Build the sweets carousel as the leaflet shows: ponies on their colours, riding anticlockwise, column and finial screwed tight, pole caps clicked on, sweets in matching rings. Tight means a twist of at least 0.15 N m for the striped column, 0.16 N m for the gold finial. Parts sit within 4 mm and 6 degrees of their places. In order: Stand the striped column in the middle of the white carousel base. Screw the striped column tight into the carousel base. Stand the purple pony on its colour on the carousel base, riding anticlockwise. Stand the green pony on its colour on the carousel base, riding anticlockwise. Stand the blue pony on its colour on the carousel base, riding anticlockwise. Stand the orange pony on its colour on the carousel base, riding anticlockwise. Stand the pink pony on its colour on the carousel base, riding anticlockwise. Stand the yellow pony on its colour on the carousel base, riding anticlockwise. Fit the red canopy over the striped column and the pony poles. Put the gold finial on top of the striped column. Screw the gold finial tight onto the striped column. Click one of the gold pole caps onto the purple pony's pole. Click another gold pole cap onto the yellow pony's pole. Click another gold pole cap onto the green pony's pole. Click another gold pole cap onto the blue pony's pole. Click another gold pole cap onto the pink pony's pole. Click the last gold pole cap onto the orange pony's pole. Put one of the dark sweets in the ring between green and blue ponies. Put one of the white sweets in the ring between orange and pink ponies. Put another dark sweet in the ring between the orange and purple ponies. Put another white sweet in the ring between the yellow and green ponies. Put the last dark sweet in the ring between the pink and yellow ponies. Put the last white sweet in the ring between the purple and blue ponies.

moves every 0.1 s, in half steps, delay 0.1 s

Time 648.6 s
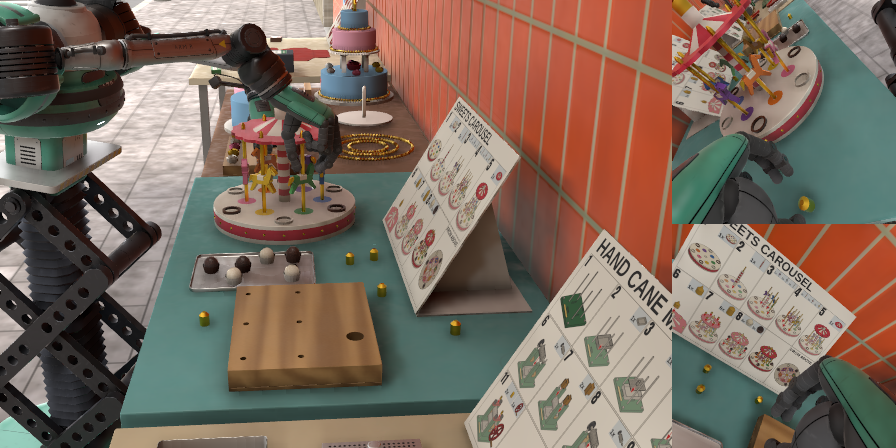C522 R491598562500600500600500500021t513520624i521555626m507557625r490540566l478539559e395547514 L454638713500600500468500595040t515481624i524426626m506426625r490460566l479460559e369576755

L500552506t500488500i500513500m500511500e520470510
L498544504t500489500i500510500m500512500e518474508
L498526502t500497499i499501500m500502500e512486504
Lt501485495i499507497m499507497r500499498l500500498e504492502
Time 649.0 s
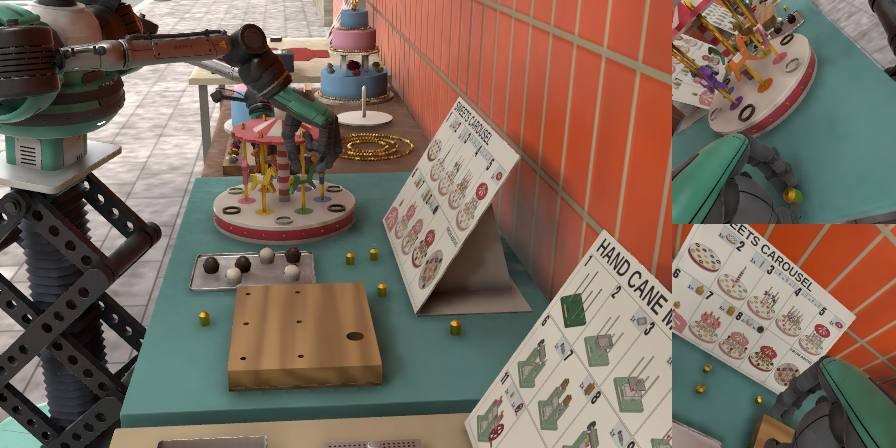C522 R491598562500600500600500500021t513520624i521555626m507557625r490540566l478539559e395547514 L455647714500600500468500595016t515469624i524439626m506437625r490460566l479460559e373572757

L500500500t500498500i500502500m500503500r499500500l500501500
Lt500493498i500505499m500505499
Lt502481492i498511496m500511495r500500498l500500498
Lt504467484i497516493m499515492l501500497
